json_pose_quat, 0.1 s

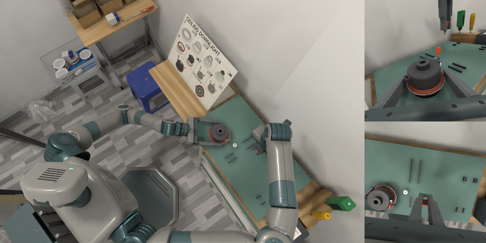R 650 -336 161, -1 0 -100, -22 -98 1, 15. L 621 -147 54, 64 -70 -33, -74 -67 0, 104. Base. Camera 312 -281 1141, 20 27 -94, 69 -72 -6
{"right": {"position": [0.650, -0.336, 0.161], "rotation": [0.003, 0.994, -0.111, -0.003], "gripper": 0.015}, "left": {"position": [0.621, -0.147, 0.054], "rotation": [0.234, 0.744, -0.331, 0.531], "gripper": 0.104}, "base": [0.000, 0.000, 0.000]}

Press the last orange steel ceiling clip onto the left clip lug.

{"right": {"position": [0.646, -0.280, 0.161], "rotation": [-0.002, 0.957, -0.290, -0.007], "gripper": 0.000}, "left": {"position": [0.621, -0.147, 0.055], "rotation": [0.234, 0.743, -0.330, 0.532], "gripper": 0.101}}
